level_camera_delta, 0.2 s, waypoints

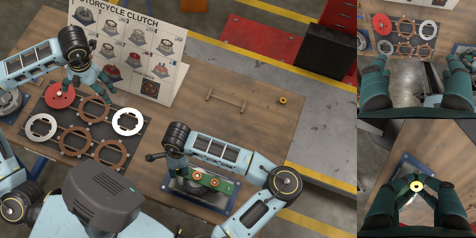R 9 1370 513, 0 100 0, -23 0 97, 5, tips 19 -10 131, 19 11 131, -19 11 131, -19 -11 131. L -242 1158 665, 0 100 0, 96 0 -29, 112, tips 19 66 131, 19 -66 131, -19 -66 131, -19 66 131. Base. Camera 1466, 1 90 44, 100 -1 0

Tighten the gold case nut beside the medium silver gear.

R500500500500433500495t500505500i500495500m500495500r500505500 L500500500 B500500500
